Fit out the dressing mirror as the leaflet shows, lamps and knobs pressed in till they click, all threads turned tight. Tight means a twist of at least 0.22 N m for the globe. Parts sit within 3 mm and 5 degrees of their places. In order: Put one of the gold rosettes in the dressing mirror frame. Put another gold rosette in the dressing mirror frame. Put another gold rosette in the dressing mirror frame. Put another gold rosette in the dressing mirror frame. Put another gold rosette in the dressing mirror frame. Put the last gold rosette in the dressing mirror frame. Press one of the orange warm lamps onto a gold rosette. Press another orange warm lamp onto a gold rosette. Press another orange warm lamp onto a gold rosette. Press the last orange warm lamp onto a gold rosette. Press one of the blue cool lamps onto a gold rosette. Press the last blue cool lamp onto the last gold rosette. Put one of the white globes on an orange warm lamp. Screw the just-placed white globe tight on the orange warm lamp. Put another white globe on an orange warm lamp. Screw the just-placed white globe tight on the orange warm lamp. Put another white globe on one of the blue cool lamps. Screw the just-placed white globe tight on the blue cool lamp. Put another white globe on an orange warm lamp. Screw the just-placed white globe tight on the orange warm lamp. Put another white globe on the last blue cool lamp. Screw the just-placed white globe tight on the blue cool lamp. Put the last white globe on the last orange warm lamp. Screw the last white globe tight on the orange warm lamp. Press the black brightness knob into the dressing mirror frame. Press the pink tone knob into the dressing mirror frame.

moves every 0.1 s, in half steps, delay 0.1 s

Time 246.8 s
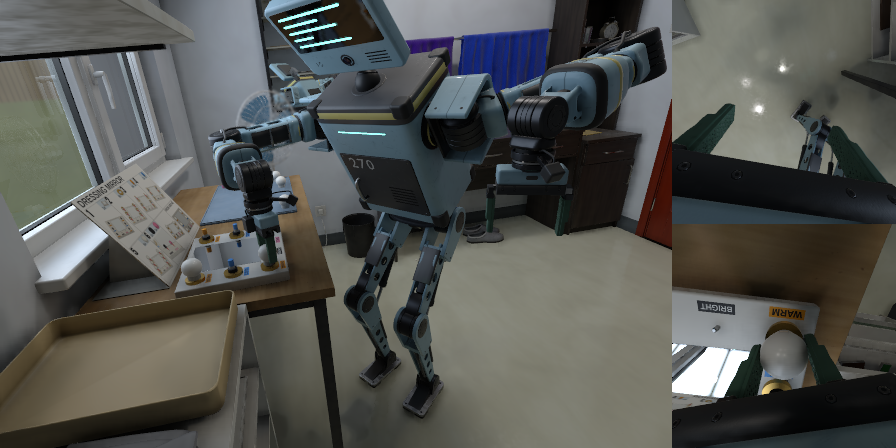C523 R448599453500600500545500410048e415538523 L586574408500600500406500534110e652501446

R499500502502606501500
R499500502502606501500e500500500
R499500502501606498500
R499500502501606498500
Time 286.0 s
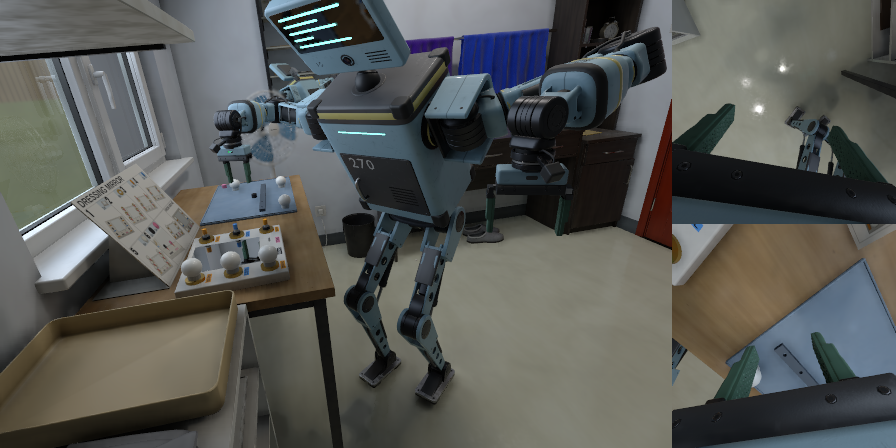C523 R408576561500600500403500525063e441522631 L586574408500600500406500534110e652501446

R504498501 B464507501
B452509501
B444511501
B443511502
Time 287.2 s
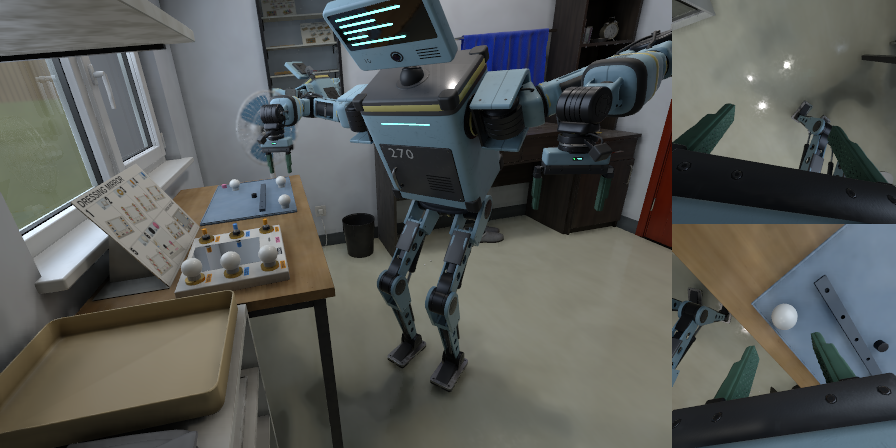C523 R441576584500600500403500525063e474522653 L621574433500600500406500533110e686501471

hold
hold
hold
R500516500500490500500
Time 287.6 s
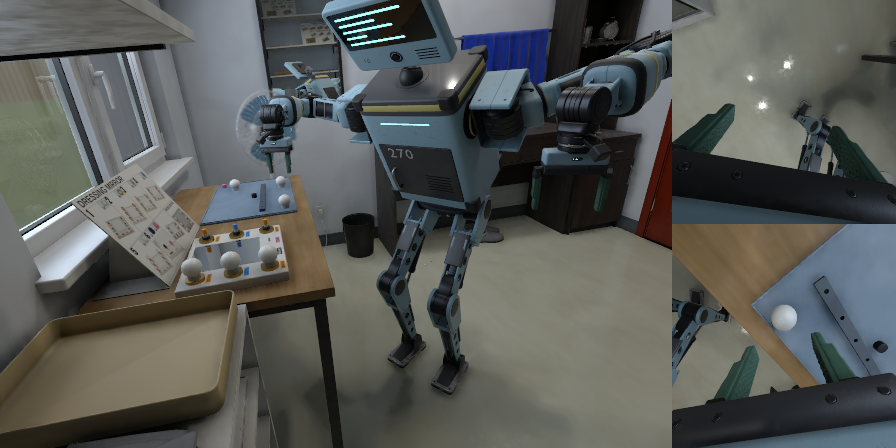C523 R441576584500600500403500525063e474522653 L621574433500600500406500533110e686501471

R500532500500478500500
R502546501500464500500
R500556500500454500500
R499558502501450498500
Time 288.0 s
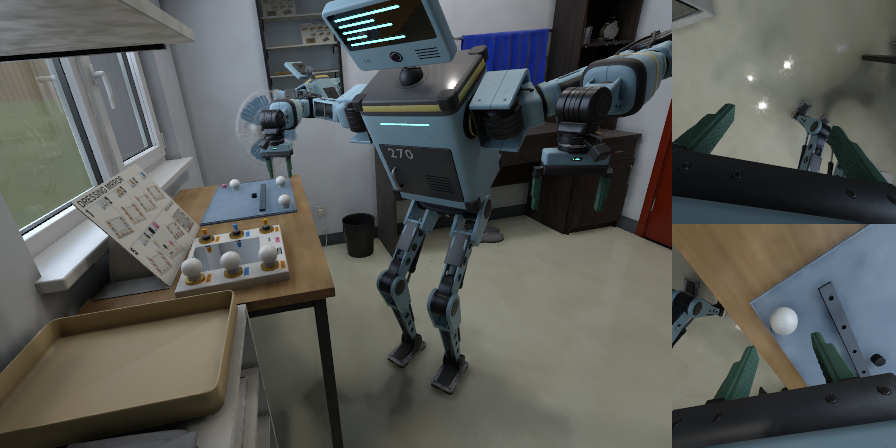C523 R441583584500600500400500505063e473522653 L621574433500600500406500533110e686501471

R499556502501450498500
R502548501500460500500
R502536501500474500500
R500520500498488499500
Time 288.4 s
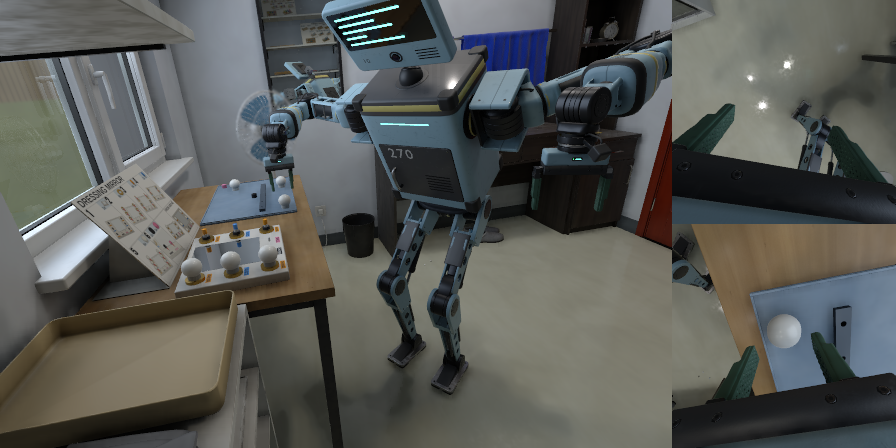C523 R441594584500600501403500475063e472522652 L621574433500600500406500533110e686501471

hold
hold
hold
R501510498
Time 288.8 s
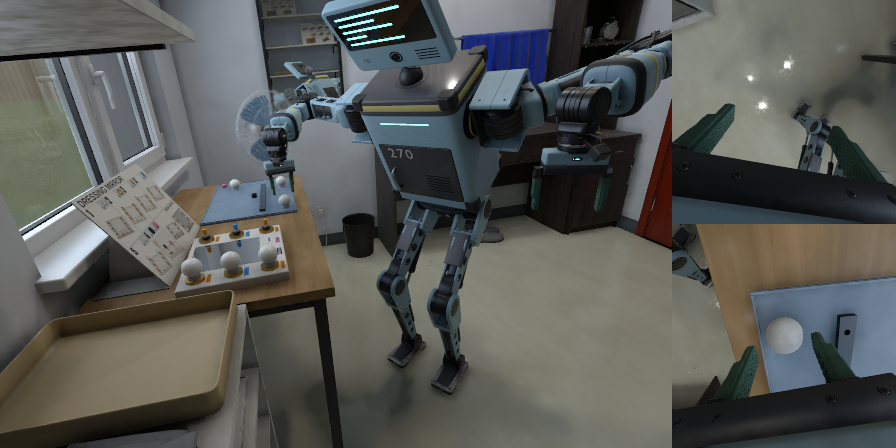C523 R441596584501600500405500470063e472522652 L621574433500600500406500533110e686501471

R499524497
R498538499
R500542500
R500536500
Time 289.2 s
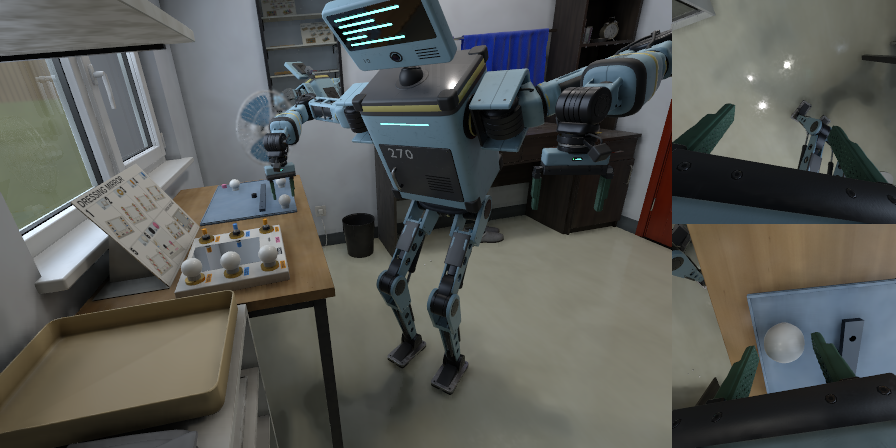C523 R441602584501600500404501470063e470523651 L621574433500600500406500533110e686501471

R502526501
R500514500
hold
hold
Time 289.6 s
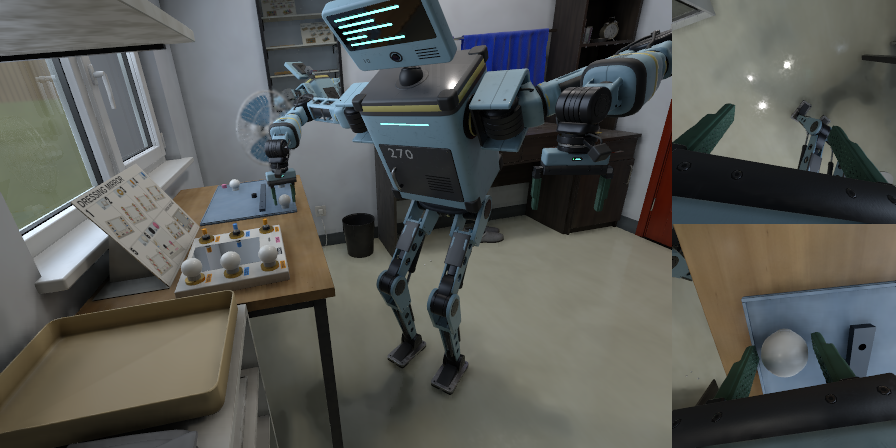C523 R441607584500600500404500471063e469524650 L621574433500600500406500533110e686501471

R500500500500498500478
hold
hold
hold
hold
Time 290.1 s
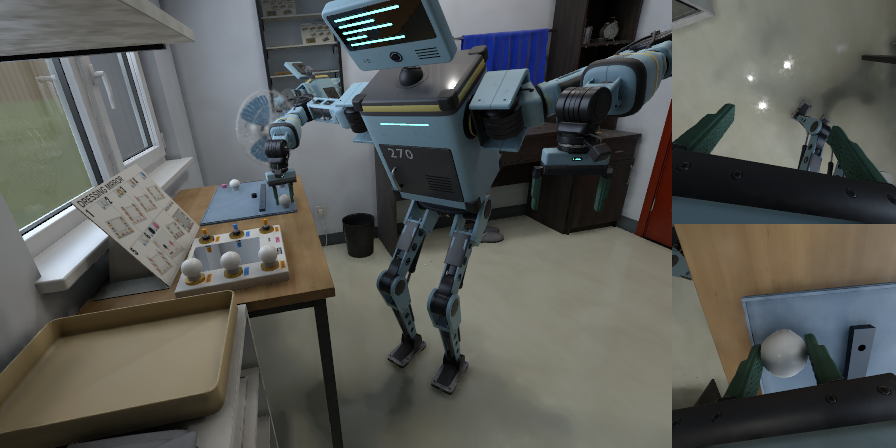C523 R441607584500600500405500470048e469524650 L621574433500600500406500533110e686501471

hold
R501480498500496500504e509504508
R499460494499490502500
R498442482502478501500
R495434465502464501500
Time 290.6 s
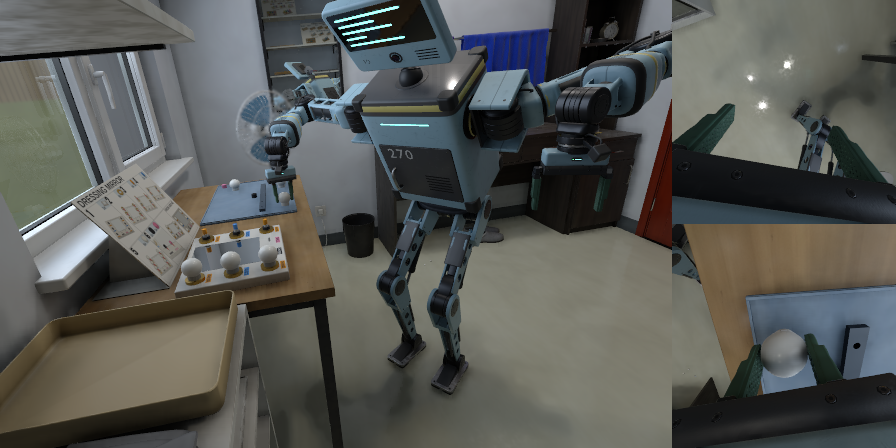C523 R441603583500600499406500466048e470524651 L621574433500600500406500533110e686501471

R493442447500454500500
R491456436501450498500
R491470426501448498500
R490480420500448500500
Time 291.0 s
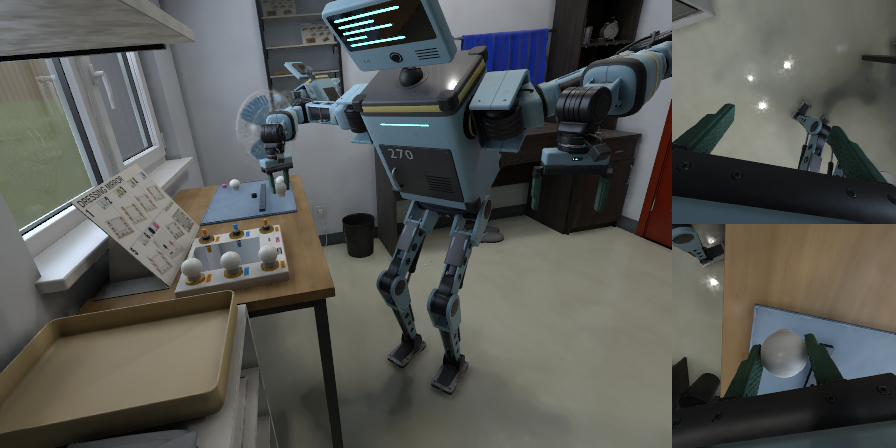C523 R440590573500600500421500438048e464527645 L621574433500600500406500533110e686501471

R491486418500446500500
R490492420500446500500
R490496420498448499500e454522429
R491498418498448499500
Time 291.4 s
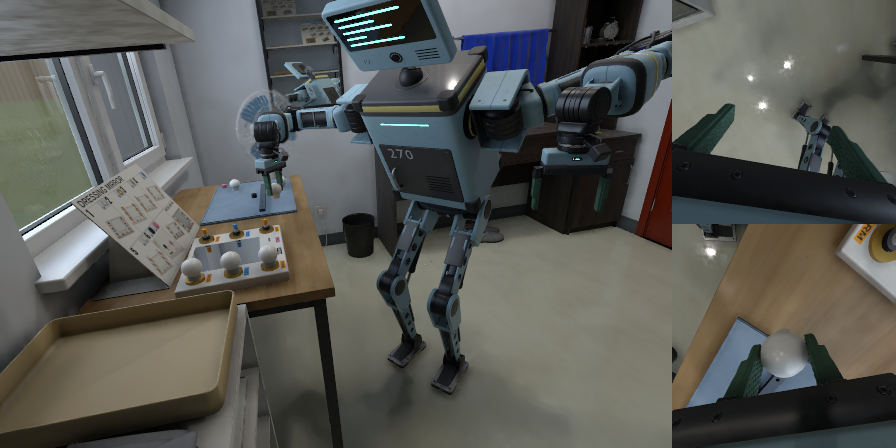C523 R438587556500600500452500412048e452534631 L621574433500600500406500533110e686501471

R491500418500448500500
R491502418500446500500
R491502418500446500500
R491502418499448502500
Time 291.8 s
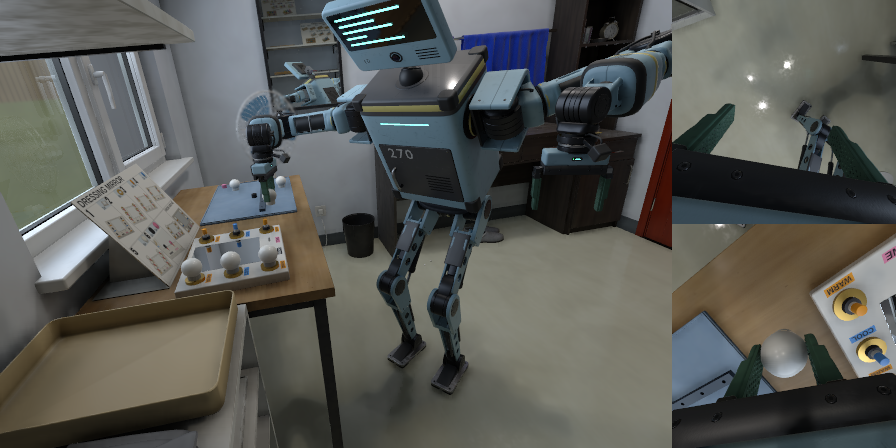C523 R436587538500600500490500401048e444538614 L621574433500600500406500533110e686501471

R491504418499452502500
R490504423500458500500
R493504437500470500500
R495506455500482500500
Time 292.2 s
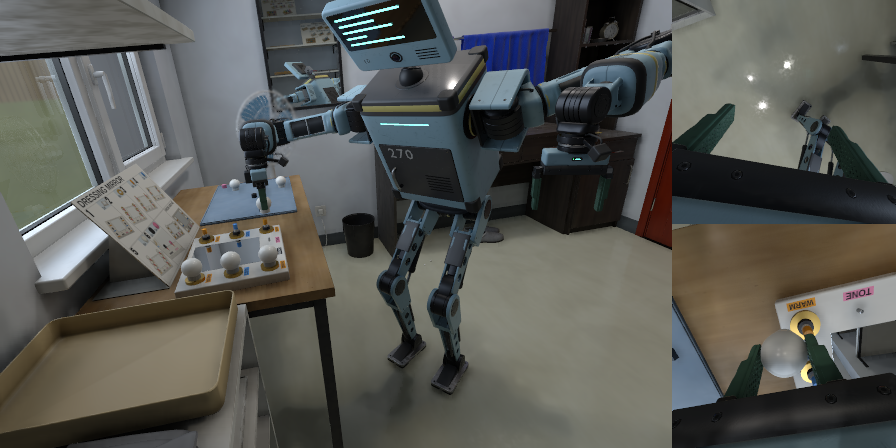C523 R434587519500600500528500404048e440542594 L621574433500600500406500533110e686501471

R498504479500492500500
R499502494
hold
hold
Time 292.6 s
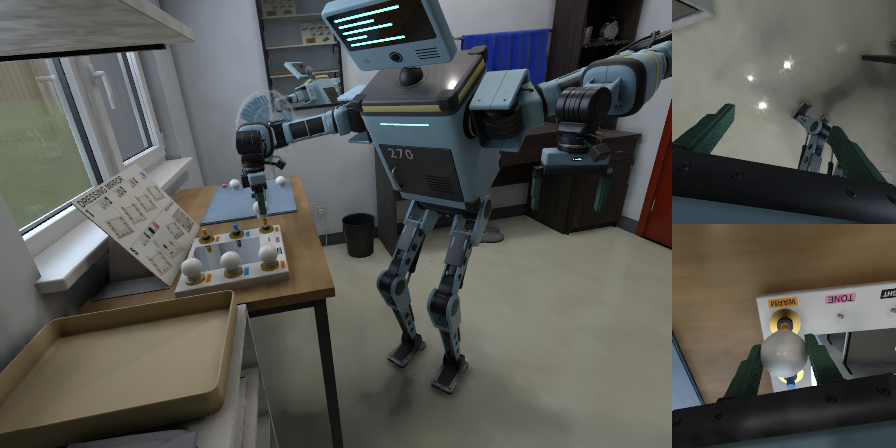C523 R434588515500600500534500406048e439542591 L621574433500600500406500533110e686501471

R506510499
R511520498
R510528500e501504506
R503528499497500501500
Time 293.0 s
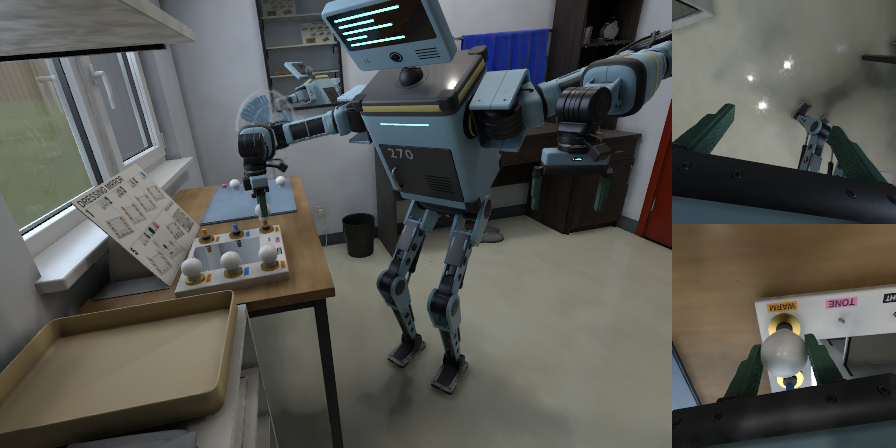C523 R435592515500600501534501406048e440543591 L621574433500600500406500533110e686501471

R500526500
R500526500
R500520500
R500514500500504500500
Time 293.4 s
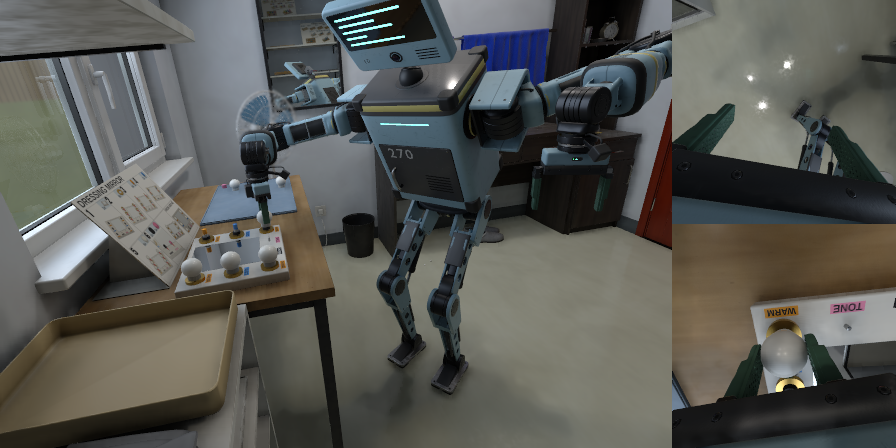C523 R435597515500600500534500406048e440544592 L621574433500600500406500533110e686501471

R500506500500522500500
R502506501501544498500
R502506501501572498500
R502506501500596500500
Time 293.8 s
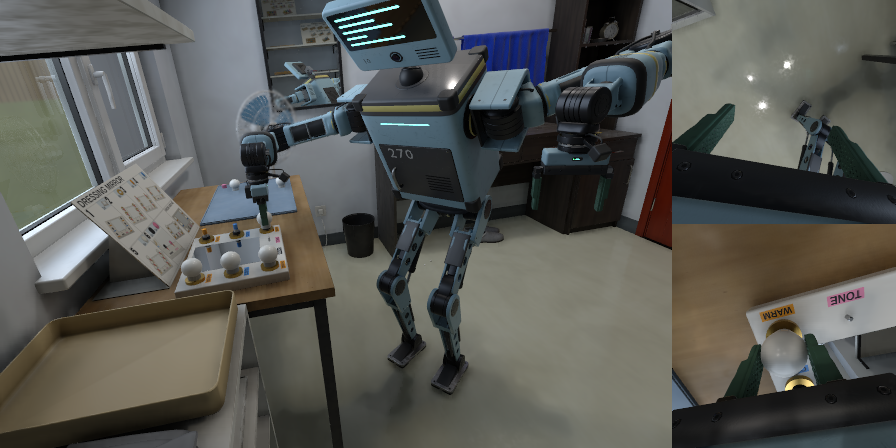C523 R435597514500600499512500401048e440545592 L621574433500600500406500533110e686501471

R502506501500606500500
R502506501501608498500e501506498
R502506501498608499500
R502506501500608500500
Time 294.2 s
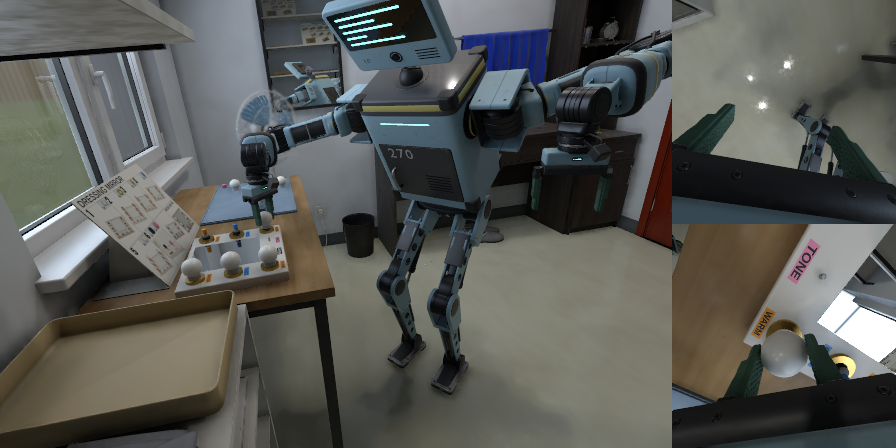C523 R435597514499600499432499427048e440547591 L621574433500600500406500533110e686501471

R501506503501606498500
R502506504501606498500e502504501
R502506504500606500500
R503506502501608498500
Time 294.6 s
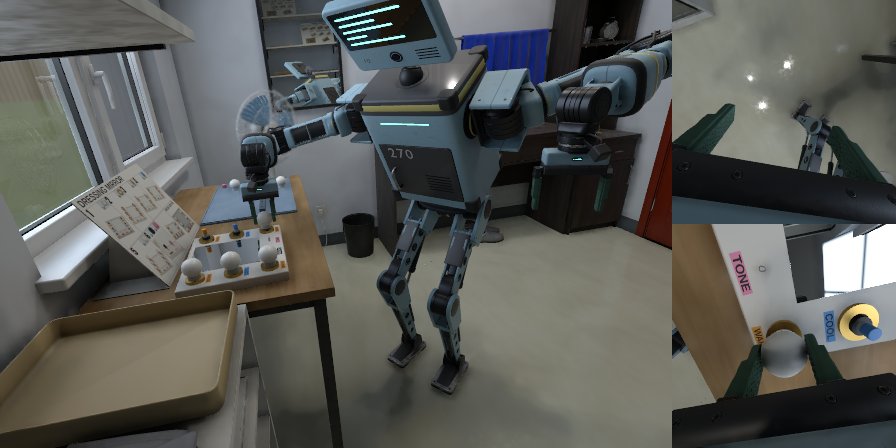C523 R435597514499600499401499487048e441548591 L621574432500600500406500533110e686501471

R503506502501608498500
R505506503501606498500
R505506503499608497500e501504503
R505506503499606497500
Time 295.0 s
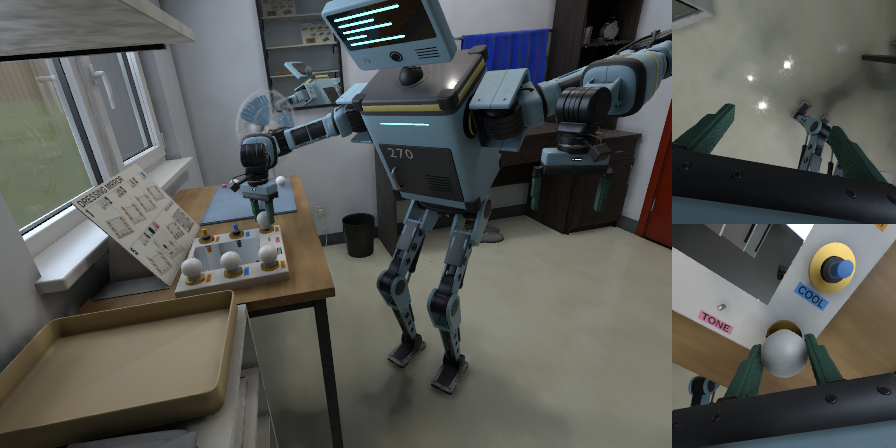C523 R435597514499600500421499561048e441550591 L621574433500600500406500533110e686501471

R505506503501608498500
R505504503501606498500
R503504502501608498500
R504504501501608498500
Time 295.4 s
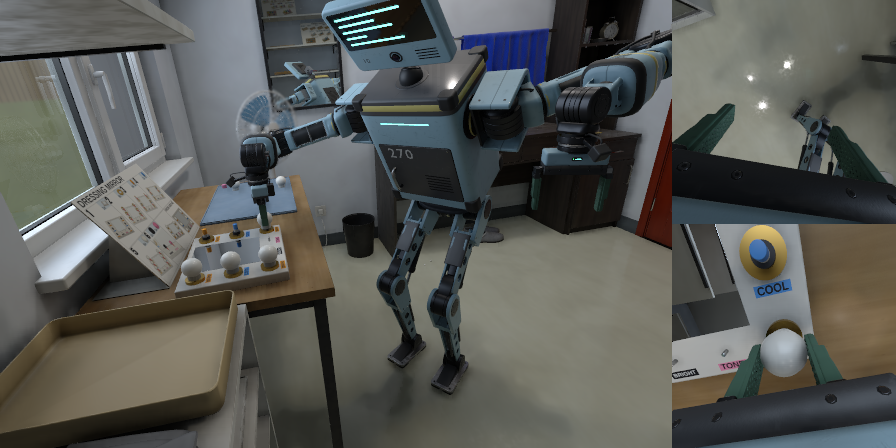C523 R435598514499600499487501599048e441551591 L621574433500600500406500533110e686501471

R504504501501608498500
R503504502500604500500e502504501
R503504502500586500500
R504504501499562497500
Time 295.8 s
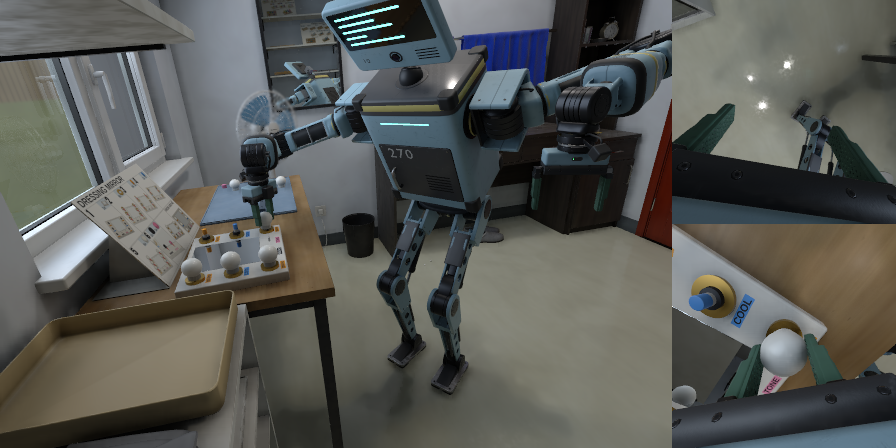C523 R435598514499600500559501581048e442552591 L621574432500600500406500533110e686501471

R504504501499534497500
hold
hold
R500500500500500500500
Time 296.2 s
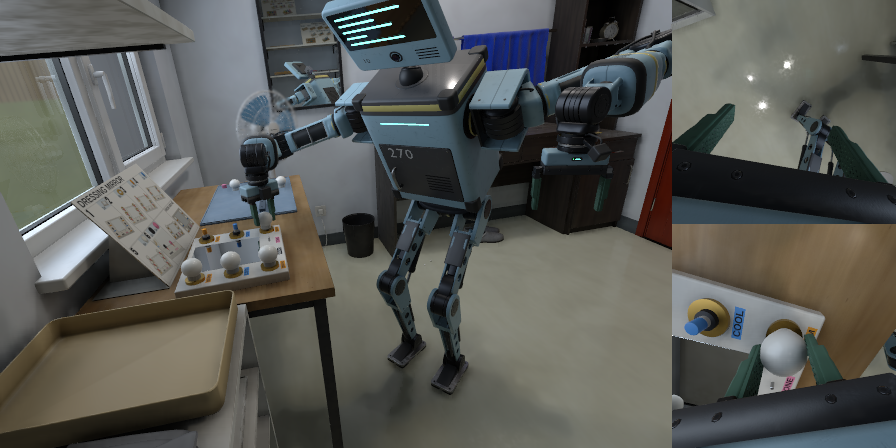C523 R435598514500600500575501566048e442553591 L621574433500600500406500533110e686501471

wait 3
R502502501500478500510
R502504501500452500500
R503504499500426500500
R500500500500406500500
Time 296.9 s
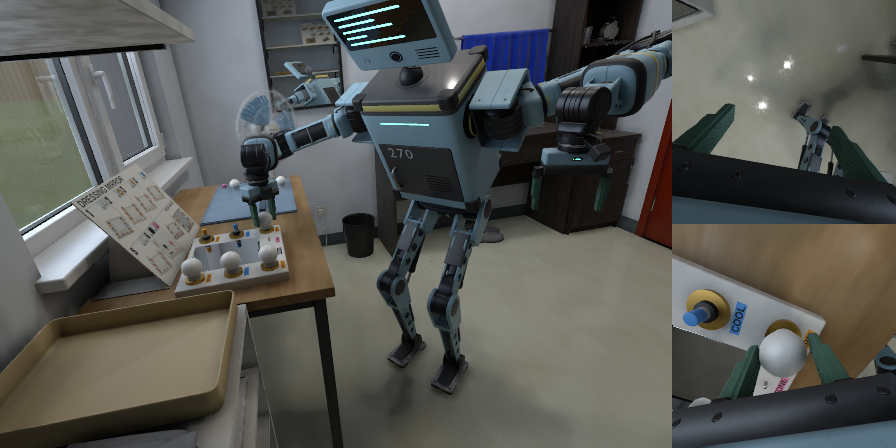C523 R435598515500600500557500582058e442553591 L621574433500600500406500533110e686501471

R500500500502396501500
R500500500502394501500
R500500500500394500500
R500500500500396500500
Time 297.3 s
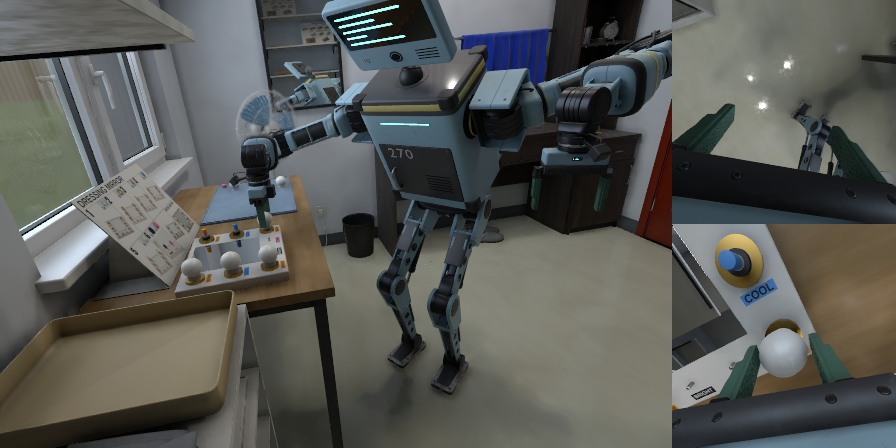C523 R435598514500600500494500600058e441552591 L621574433500600500406500533110e686501471

R500500500500394500500
R500500500500394500500
R500500500500394500500
R500500500500392500500e497486501
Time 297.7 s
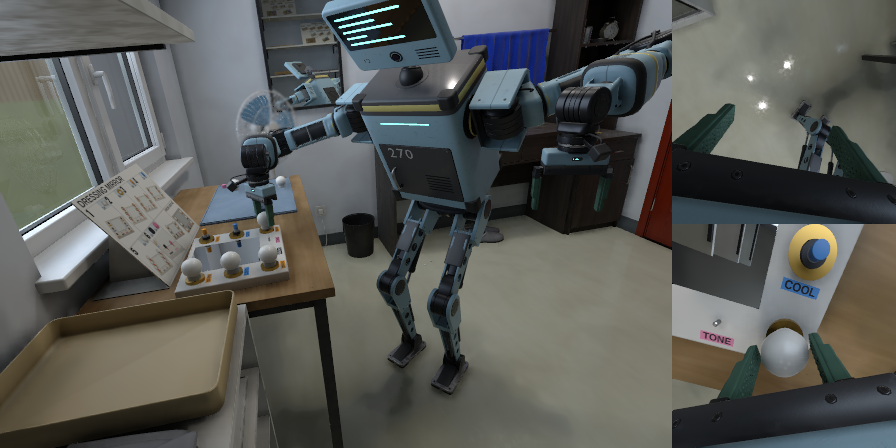C523 R435598514500600500425500567058e441550591 L621574433500600500406500533110e686501471

R500500500500394500500
R498500499500394500500
R500500500500394500500
R500500500500394500500
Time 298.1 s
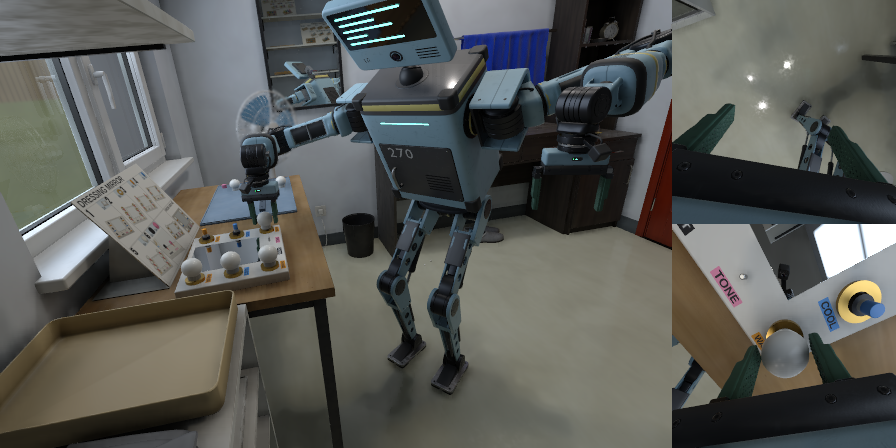C523 R435598514500600500400500494058e441548591 L621574433500600500406500533110e686501471

R500500500502394501500
R500500500502394501500
R500500500500394500500
R500500500500394500500
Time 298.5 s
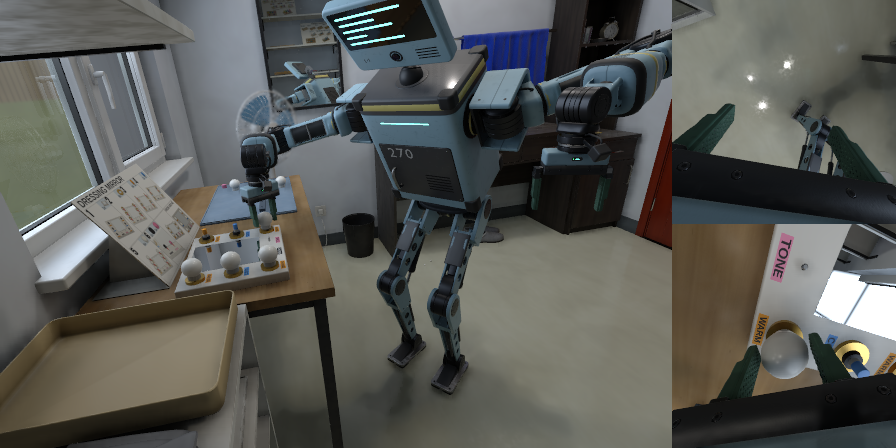C523 R435598514500600500441500419058e440547591 L621574433500600500406500533110e686501471

R500500500500394500500
R500500500500398500500
R500500500500416500500
R500500500500442500486
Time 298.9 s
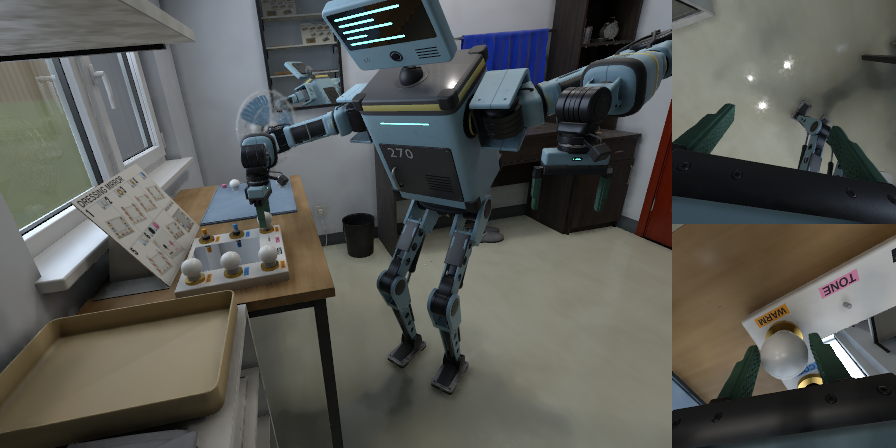C523 R435598514500600499513499401058e440546592 L621574433500600500406500533110e686501471

R500500500500488500500e498492499
R500500500500534500500
R500500500500572500500
R500500500500596500500
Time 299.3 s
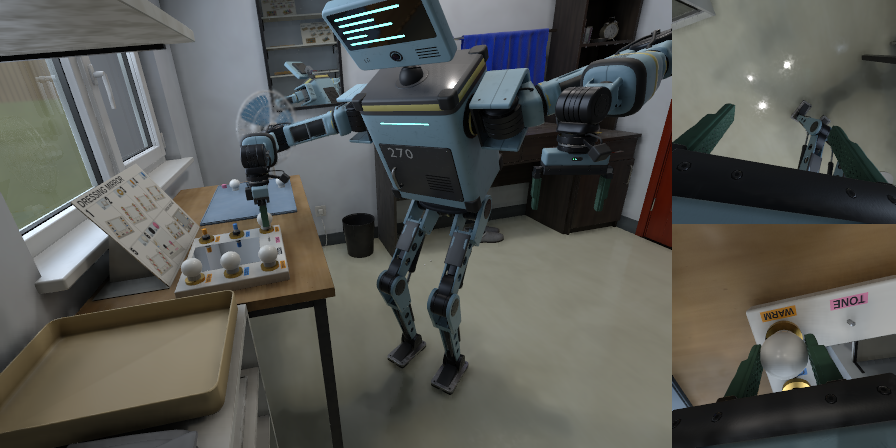C523 R435598514500600499518499402048e440545592 L621574433500600500406500533110e686501471

R500500500500604500500
R500500500500606500500
R500500500500606500500
R499500502500606500500e500500500
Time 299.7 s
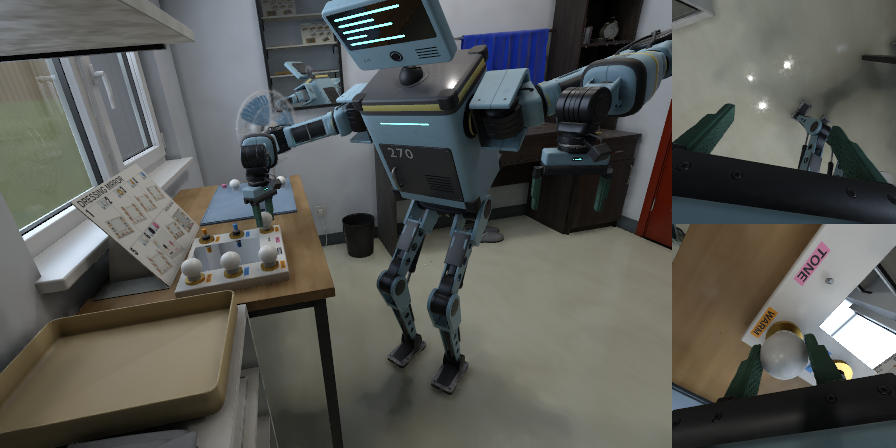C523 R435598514500600500447500415048e440547591 L621574432500600500406500533110e686501471

R501500503500606500500
R501500503500606500500
R501500503500606500500
R501500503500606500500
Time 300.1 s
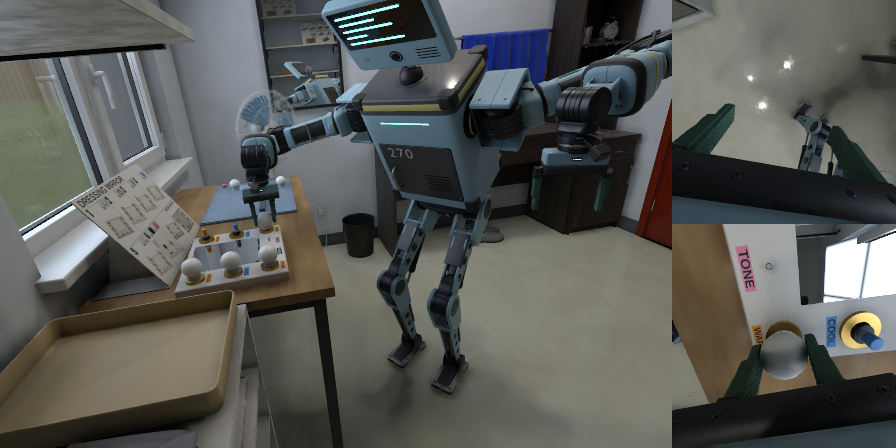C523 R435599514500600500403500478048e441548591 L621574432500600500406500533110e686501471

R502500501500608500500
R503500502500606500500e501502503
R503500502500606500500
R503500502500604500500
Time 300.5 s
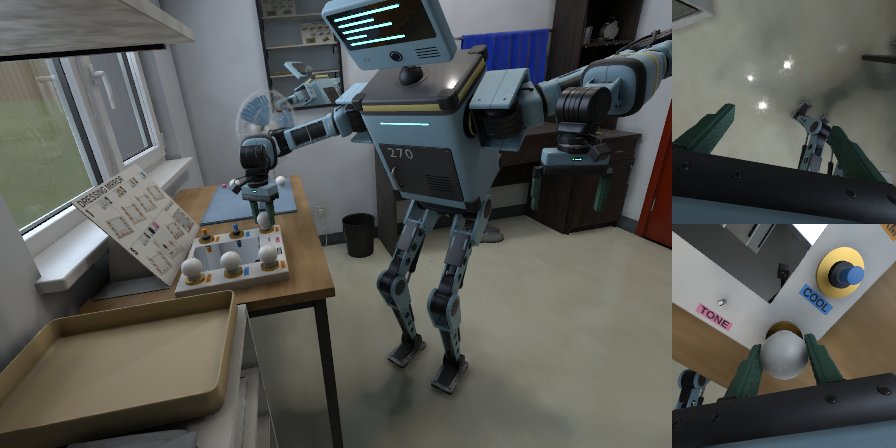C523 R435599514500600500416500554048e441550591 L621574433500600500406500533110e686501471

R503500502500606500500
R503500502500606500500
R504500501498606499500
R504500501498606499500e500502500
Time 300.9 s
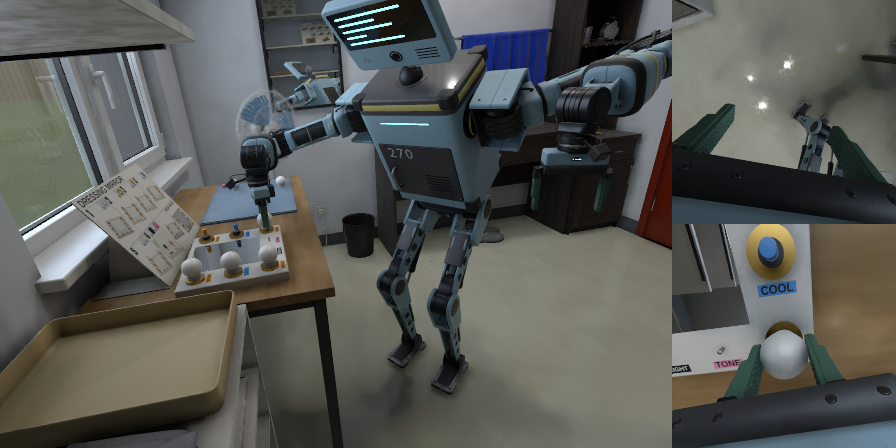C523 R434599514499600500478500598048e441551591 L621574433500600500406500533110e686501471

R503500499498606499500
R503500499500602500500
R503500499500584500500
R503500499498562499500
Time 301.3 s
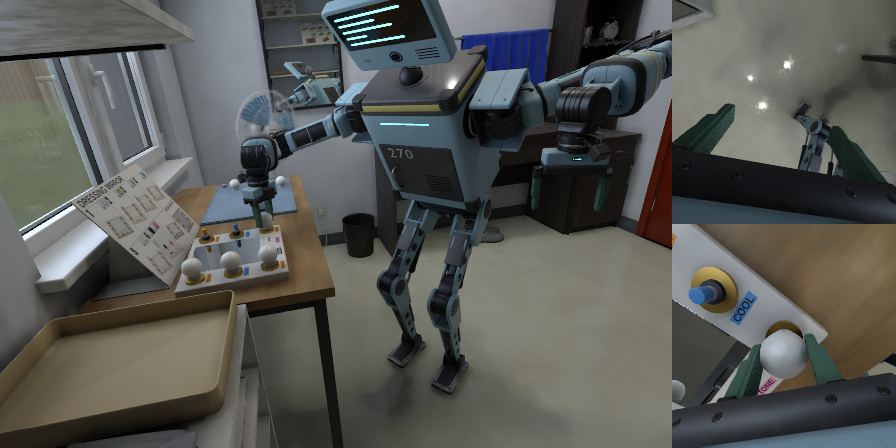C523 R435599514499600500559500581048e442553591 L621574433500600500406500533110e686501471

R503500499498534499500
hold
hold
R503500499500478500510
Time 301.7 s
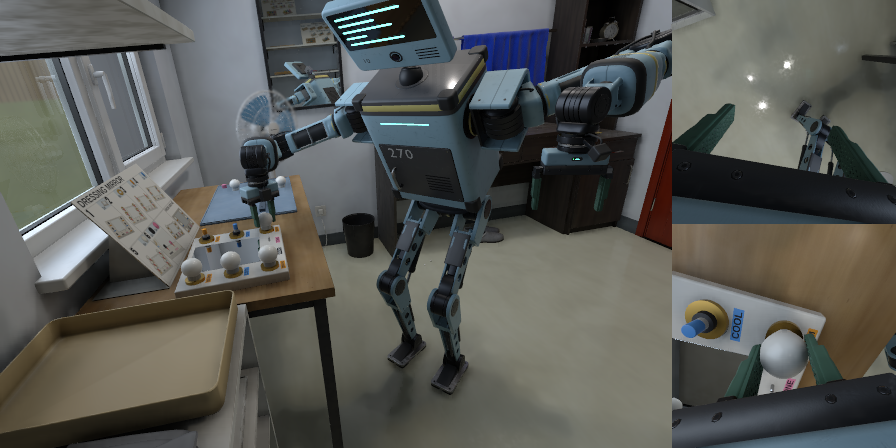C523 R435599514500600500575500566048e442554591 L621574433500600500406500533110e686501471

R503500499500452500500
R500498500500424500500
R500500500500404500500
R500500500500394500500
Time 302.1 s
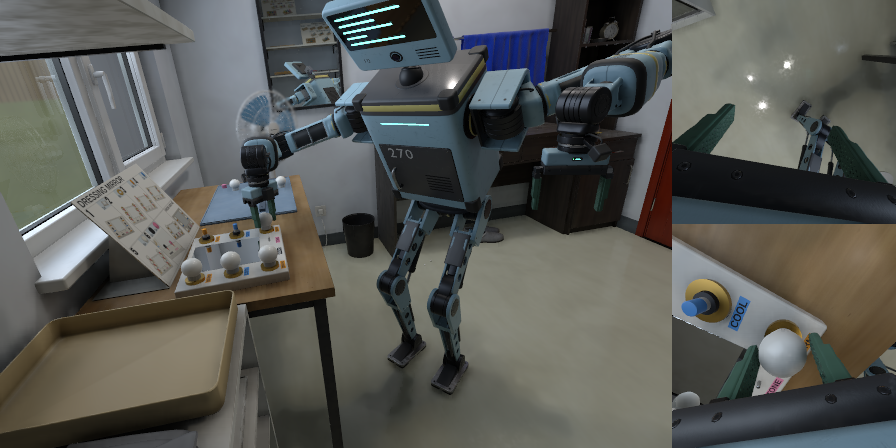C523 R435599514500600500550500586058e442553591 L621574433500600500406500533110e686501471

R500500500500394500500
R498498499500394500500
R500500500500394500500
R500500500500394500500e496486502
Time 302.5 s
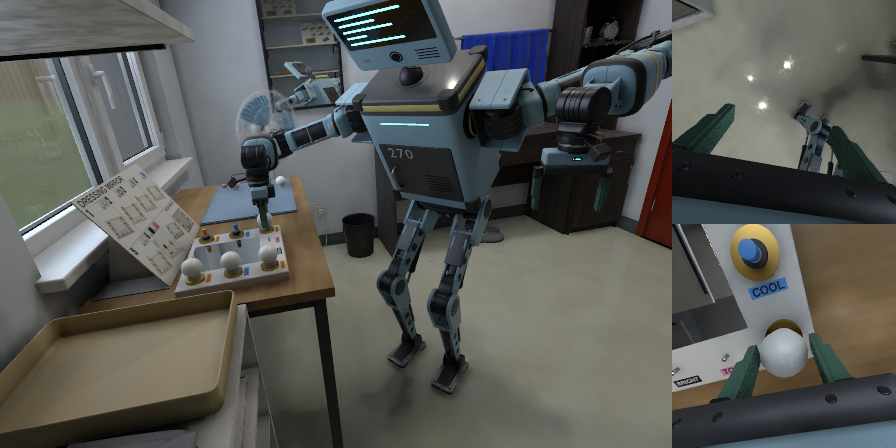C523 R435599514500600500475500597058e441552591 L621574433500600500406500533110e686501471

R500500500500394500500
R499500502500394500500
R500500500500394500500
R500500500500394500500
